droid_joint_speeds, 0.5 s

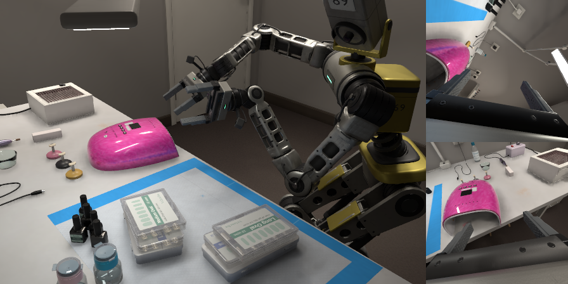R joints 102 32 -105 99 -135 43 64, 607 -40 107, 77 35 -53, 46 -88 9, 110. L joints 25 -9 -30 116 116 75 149, 526 153 174, 87 49 2, -20 32 93, 110. Torso joints 213. Camera 367 1191 576, 8 -89 -44, -100 -8 0

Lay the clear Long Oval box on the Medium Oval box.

[0.00, 0.00, 0.00, 0.00, 0.00, 0.00, 0.00, 0.00, 0.37, -0.06, 0.47, 0.23, 0.04, 0.76, -0.47, 0.00, 0.001]
